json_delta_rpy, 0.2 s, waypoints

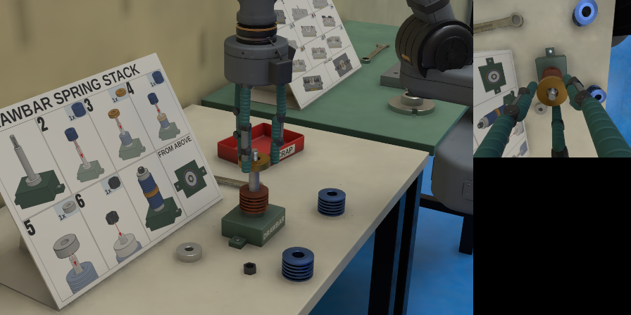R 441 199 144, 0 1 -100, -80 -59 -1, 52. Camera -71 1151 631, 45 -79 -41, -87 -50 0

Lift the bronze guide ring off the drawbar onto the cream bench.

{"arm": {"position": {"x": -3.1, "y": -0.7, "z": 42.0}, "rotation": {"roll": -0.2, "pitch": 0.1, "yaw": 0.0}, "grip": 0.34}}
